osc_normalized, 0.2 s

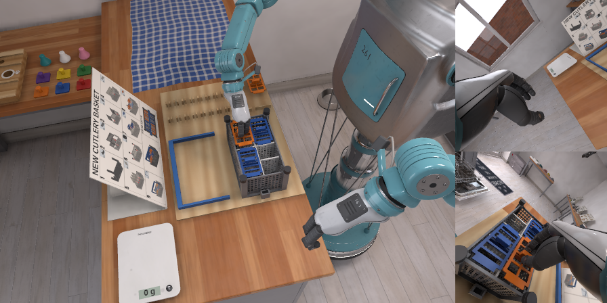R 471 -82 137, 0 1 -100, 18 98 1, 6, tips 16 34 125, 21 55 126, 4 57 125. L 480 390 393, 0 0 -100, -100 1 0, 40, tips 15 -19 124, 21 -74 125, 4 -74 125. Base. Camera 706 564 1027, -15 -54 -83, -94 34 -5

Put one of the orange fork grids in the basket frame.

[0.000, -0.001, -0.027, 0.005, 0.003, -0.002, 1.00, -0.009, -0.006, 0.001, 0.000, 0.000, 0.000, 0.000, 0.000, 0.000, 0.000, 0.000, 0.000, 0.000, 0.000, 0.000, 0.17, 0.000, 0.000, 0.000, 0.000, 0.000, 0.000, 0.000, 0.000, 0.000, 0.000, 0.000, 0.000]
